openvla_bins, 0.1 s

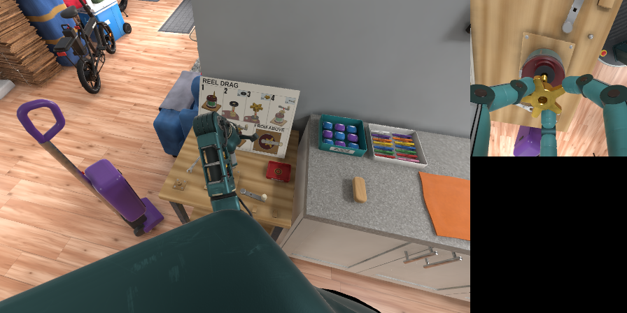R -31 9 771, 0 58 81, -52 69 -50, 35, tips 0 -25 152, 23 13 153, -22 13 152. Base. Head 66 54. Camera 807, 0 -59 -81

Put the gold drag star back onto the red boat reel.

128 129 129 127 128 128 35 128 128 128 128 128 128 128 128 128 128 128 128 128 128
